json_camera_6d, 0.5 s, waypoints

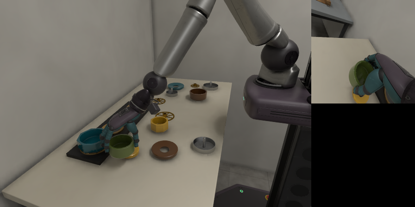R -113 141 673, -2 91 41, -97 9 -24, 81, tips 15 1 124, 21 96 126, 4 97 125, -12 93 122, -28 94 108. Base. Camera 490, -5 -90 -42
{"arm": {"position": [-0.113, 0.141, 0.673], "rotation": [0.254, 0.402, -0.879, -0.967, 0.085, -0.241], "gripper": 0.081, "thumb": [0.015, 0.001, 0.124], "index": [0.021, 0.096, 0.126], "middle": [0.004, 0.097, 0.125], "ring": [-0.012, 0.093, 0.122], "little": [-0.028, 0.094, 0.108]}, "base": [0.000, 0.000, 0.000]}

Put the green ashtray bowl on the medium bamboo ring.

{"arm": {"position": [-0.113, 0.053, 0.868], "rotation": [-0.010, 0.429, -0.903, -1.000, -0.031, -0.004], "gripper": 0.066, "thumb": [0.016, 0.029, 0.123], "index": [0.020, 0.082, 0.127], "middle": [0.004, 0.089, 0.125], "ring": [-0.012, 0.091, 0.122], "little": [-0.028, 0.094, 0.108]}, "base": [0.000, 0.000, 0.000]}
